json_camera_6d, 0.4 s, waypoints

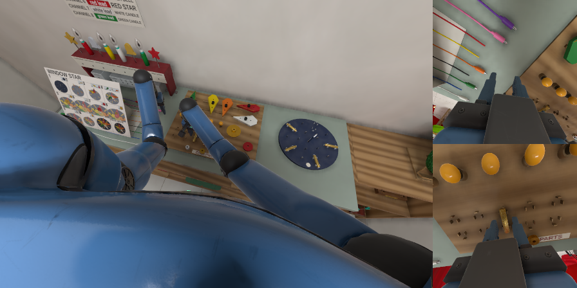R -117 -55 833, 0 45 89, 96 24 -12, 32. L -319 -182 854, 0 46 89, 99 -13 7, 38. Base. Camera 761, 0 -45 -89
{"right": {"position": [-0.117, -0.055, 0.833], "rotation": [0.270, -0.859, 0.435, 0.963, 0.242, -0.121], "gripper": 0.032}, "left": {"position": [-0.319, -0.182, 0.854], "rotation": [-0.150, -0.880, 0.450, 0.989, -0.132, 0.073], "gripper": 0.038}, "base": [0.000, 0.000, 0.000]}

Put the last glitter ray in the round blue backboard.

{"right": {"position": [-0.118, -0.045, 0.850], "rotation": [0.270, -0.859, 0.434, 0.963, 0.242, -0.121], "gripper": 0.032}, "left": {"position": [-0.319, -0.182, 0.854], "rotation": [-0.150, -0.880, 0.450, 0.989, -0.132, 0.073], "gripper": 0.038}, "base": [0.000, 0.000, 0.000]}
